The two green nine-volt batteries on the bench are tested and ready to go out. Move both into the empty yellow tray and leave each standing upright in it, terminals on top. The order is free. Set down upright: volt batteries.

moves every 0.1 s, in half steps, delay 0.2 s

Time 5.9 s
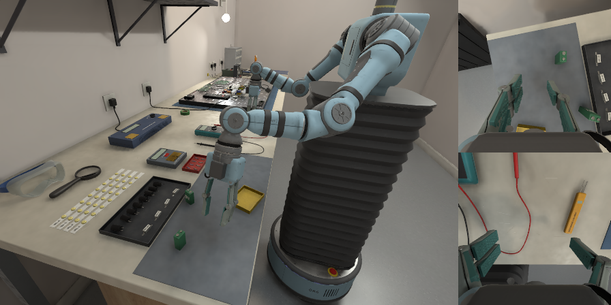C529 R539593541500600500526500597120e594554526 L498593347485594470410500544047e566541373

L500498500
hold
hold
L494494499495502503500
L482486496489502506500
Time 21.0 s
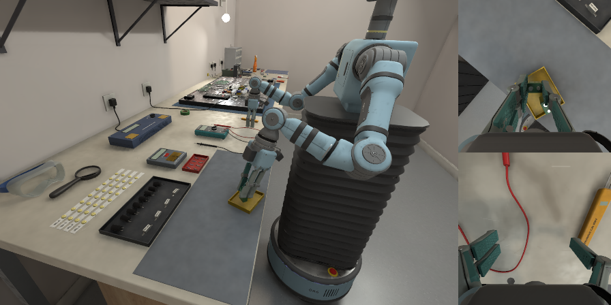C529 R539610541500600500526500597120e594572526 L518602379469594485456500590025e588562361

L502516500
L500512500
L500506500
hold
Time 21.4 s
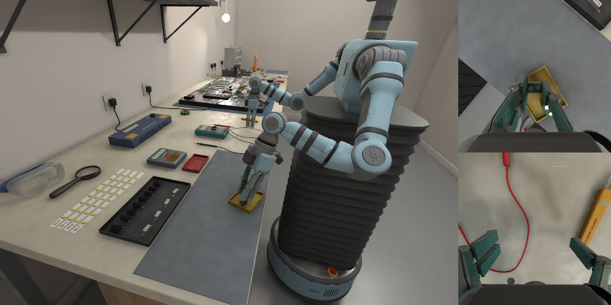C529 R538610541500600500526500597120e594572526 L518605379469594485457500590025e589564362

hold
L500502500500500498516
hold
hold
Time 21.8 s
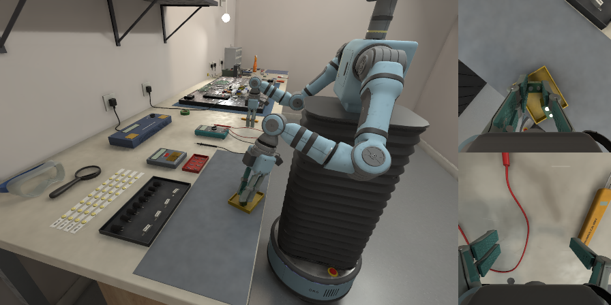C529 R539610541500600500526500597120e594572526 L518606379469594485457500590025e589564362

hold
L502492500
L504482501
L506462501500500500540
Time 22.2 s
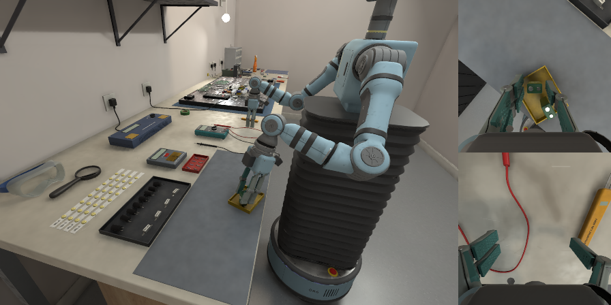C529 R538610541500600500526500597120e594572526 L518606379470594485457500590041e589564362

L507438504500500500540
L517424508500500500540
L532420511500500500540
L538430512500500500540
